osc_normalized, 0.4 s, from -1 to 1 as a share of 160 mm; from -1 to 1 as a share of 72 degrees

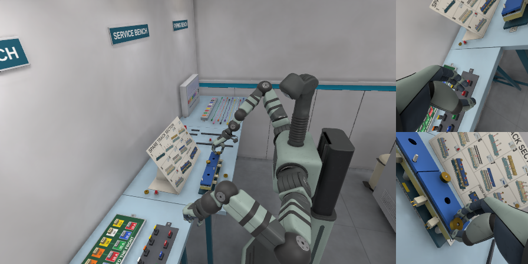R 441 -198 85, -1 0 -100, 97 26 -1, 16, tips 10 24 104, 21 53 106, 4 52 105, -9 35 49. L 428 373 151, 0 0 -100, -90 43 0, 24, tips 13 -21 104, 19 -57 105, 5 -57 105, -8 -34 55. Base. Camera 233 893 842, 26 -84 -48, -96 -26 -6

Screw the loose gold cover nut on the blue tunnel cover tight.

[0.002, -0.001, 0.001, 0.002, -0.006, -0.561, 0.96, 0.009, 0.007, -0.006, 0.000, 0.000, 0.000, 0.000, 0.000, 0.000, 0.000, 0.005, -0.010, 0.000, 0.002, 0.000, 0.000, 0.000, 0.000, 0.41, 0.000, 0.000, 0.000, 0.000, 0.000, 0.000, 0.000, 0.000, 0.000, 0.000, 0.000, 0.000, 0.000, 0.000, 0.000]
